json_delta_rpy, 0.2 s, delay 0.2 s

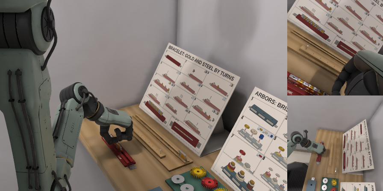R 378 265 42, 8 2 -100, 99 -7 7, 0, tips 22 47 129, 25 63 131, 8 52 83, -13 49 73. Camera -12 -724 756, 39 80 -45, 89 -45 -2

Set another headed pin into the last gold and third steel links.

{"arm": {"position": {"x": 0.1, "y": 0.0, "z": -0.6}}}
